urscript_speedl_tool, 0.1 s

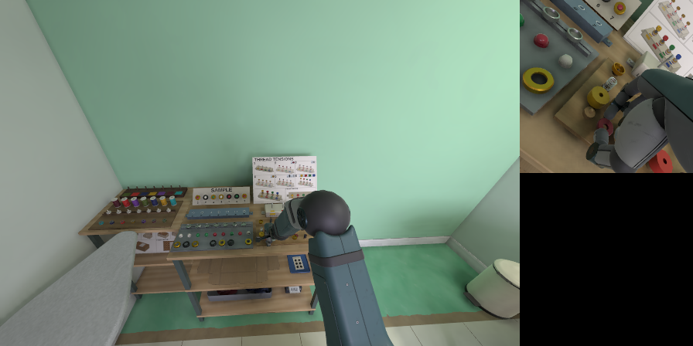R 36 749 568, -9 100 -1, -10 0 99, 8, tips 18 30 106, 18 62 108, 7 44 67. Camera 764, 0 52 85, 100 0 0

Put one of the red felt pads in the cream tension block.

speedl(in_tool([-0.040, 0.089, -0.127, -0.02, -0.01, 0.13]), a=5)
rq_move(255)
set_thumb([0.000, 0.000, 0.000])
set_index([0.000, 0.000, 0.000])
set_middle([0.000, 0.000, -0.019])
